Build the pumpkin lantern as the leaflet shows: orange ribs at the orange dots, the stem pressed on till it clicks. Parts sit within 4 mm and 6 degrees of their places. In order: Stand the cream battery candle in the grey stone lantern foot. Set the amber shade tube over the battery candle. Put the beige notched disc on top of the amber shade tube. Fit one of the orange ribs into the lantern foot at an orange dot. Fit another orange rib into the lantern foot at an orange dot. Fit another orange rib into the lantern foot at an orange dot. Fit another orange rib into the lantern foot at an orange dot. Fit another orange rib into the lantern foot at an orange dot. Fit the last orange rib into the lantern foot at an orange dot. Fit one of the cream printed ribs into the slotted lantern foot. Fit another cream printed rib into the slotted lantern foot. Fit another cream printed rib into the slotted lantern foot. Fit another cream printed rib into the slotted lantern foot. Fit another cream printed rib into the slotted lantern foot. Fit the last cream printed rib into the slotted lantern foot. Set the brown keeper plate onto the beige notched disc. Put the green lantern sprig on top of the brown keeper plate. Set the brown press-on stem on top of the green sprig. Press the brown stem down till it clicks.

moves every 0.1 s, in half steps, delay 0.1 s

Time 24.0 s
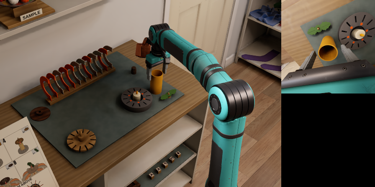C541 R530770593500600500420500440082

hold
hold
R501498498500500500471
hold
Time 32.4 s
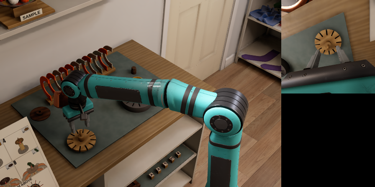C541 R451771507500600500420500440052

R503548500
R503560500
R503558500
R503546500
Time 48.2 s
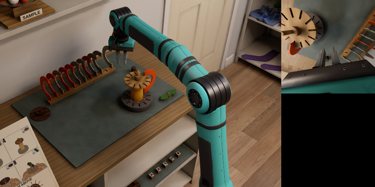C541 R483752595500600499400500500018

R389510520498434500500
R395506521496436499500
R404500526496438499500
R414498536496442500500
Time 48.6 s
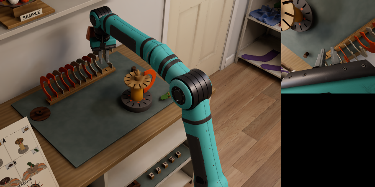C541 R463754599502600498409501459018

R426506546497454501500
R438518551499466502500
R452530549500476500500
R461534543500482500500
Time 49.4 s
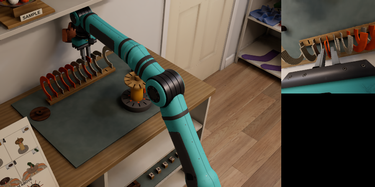C541 R444761613503600497429500429018

hold
hold
R501498499
hold
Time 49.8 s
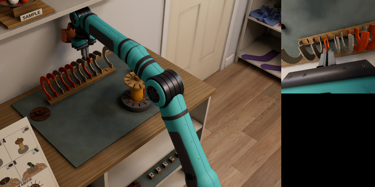C541 R444761613503600497429500429003

hold
R503492497501500501500
R506486494503500503500
R506470494504500504500
R507456496
R513458490501504501500
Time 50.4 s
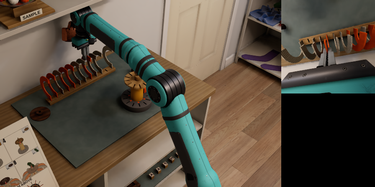C541 R445757612501600499429500429003

R524470482500506500500
R548484463499512499500
R571492449499516499500
R592496441499522499500
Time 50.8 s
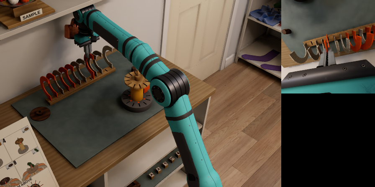C541 R452754607501600499425500434003

R605496440500526500500
R613494450500530500500
R618490458500532500500
R623486467500534500500
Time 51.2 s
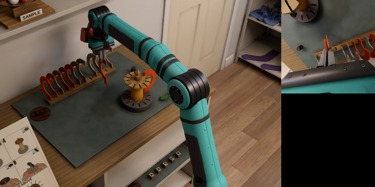C541 R471754598501600498414500448003

R624484471500534500500
R614488476500530500500
R600494478500526500500
R583500481501522498500
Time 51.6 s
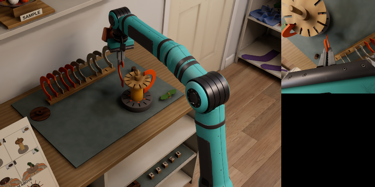C541 R492752593500600498406499466003

R567502484501518498500
R548502488501512498500
R531502492500508500500
R518500496
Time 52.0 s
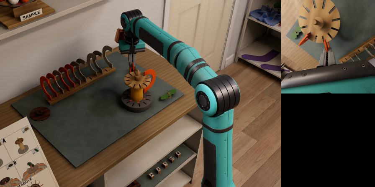C541 R502753591500600498403500475003

hold
hold
hold
R501500496
R501504494500502500500
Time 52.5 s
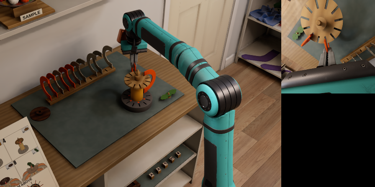C541 R503753591500600498403500475003

R501506496
R501508496
R500512498
R502516499
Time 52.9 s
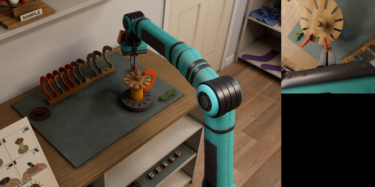C541 R503755591500600498403500476003

R502514499
R502512499
R500506498
R500502498
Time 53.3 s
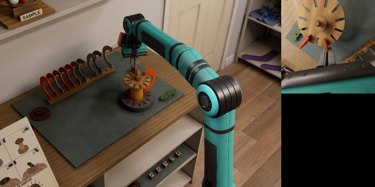C541 R503758591500600498403500476003

hold
hold
R500500498
R500502498
hold
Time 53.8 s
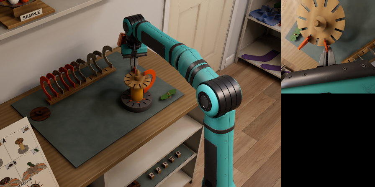C541 R503758591500600498403500476003

R500500498500500500515
hold
hold
hold
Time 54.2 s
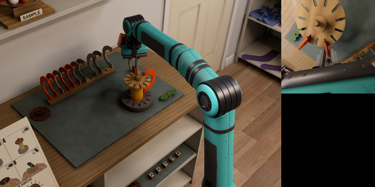C541 R503758591500600498403500476018

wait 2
R500482498
R498468500500498500500
R492456500502496500500
R481458502502492500500
R459464500502486500500
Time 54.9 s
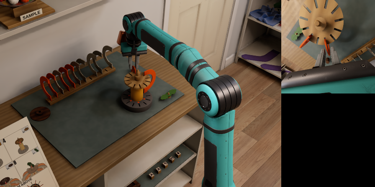C541 R502753591500600498403500475018

R435474497502482501500
R403486490504476501500
R378498481504472501500
R364512475504470501500
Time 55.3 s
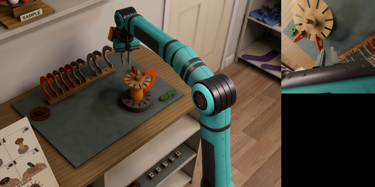C541 R489749591500600500407500463018

R359516474504470502500
R359518474501470503500
R360516476499470502500
R363512481496472500500
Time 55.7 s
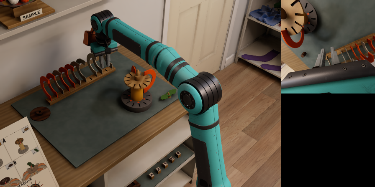C541 R463752586500600502416500446018

R368508492495474497500
R380500507494480495500
R396494521494484498500
R420498532496488499500
